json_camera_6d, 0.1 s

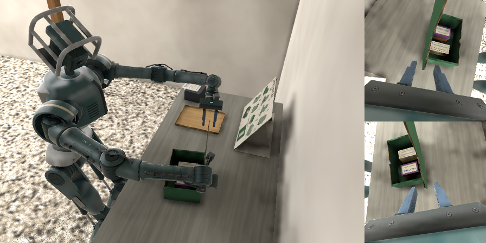R 78 238 1184, 6 30 95, 99 12 -10, 40. L 130 12 1478, -11 99 6, -99 -12 8, 40. Base. Camera 1136, 2 -79 -62
{"right": {"position": [0.078, 0.238, 1.184], "rotation": [0.141, -0.947, 0.288, 0.988, 0.117, -0.099], "gripper": 0.040}, "left": {"position": [0.130, 0.012, 1.478], "rotation": [-0.091, 0.054, -0.994, -0.989, -0.118, 0.084], "gripper": 0.040}, "base": [0.000, 0.000, 0.000]}

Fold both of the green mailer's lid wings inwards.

{"right": {"position": [0.079, 0.243, 1.202], "rotation": [0.141, -0.947, 0.288, 0.988, 0.117, -0.100], "gripper": 0.000}, "left": {"position": [0.127, 0.030, 1.479], "rotation": [-0.093, 0.047, -0.995, -0.990, -0.114, 0.087], "gripper": 0.000}, "base": [0.000, 0.000, 0.000]}
